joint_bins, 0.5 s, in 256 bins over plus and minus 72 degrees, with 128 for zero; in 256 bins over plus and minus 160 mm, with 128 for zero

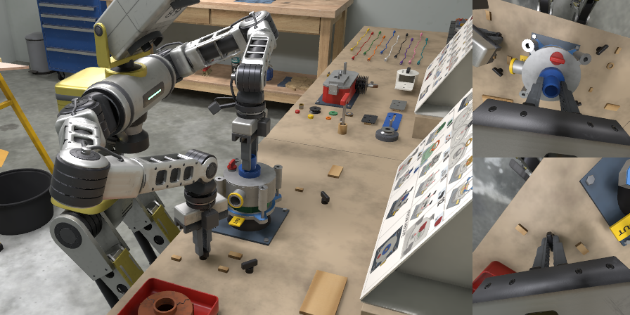R joints 103 62 -120 133 -98 73 -73, 316 -225 28, 0 0 -100, 59 80 0, 9. L joints 115 6 -102 93 -65 80 -103, 375 -48 170, 0 0 -100, 10 100 0, 31. Torso joints 344. Base. Camera 665 -1103 728, -26 85 -45, 96 29 0

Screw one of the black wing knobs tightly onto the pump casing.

133 130 132 130 135 133 126 0 124 128 125 130 124 124 130 49 128 128 128 128
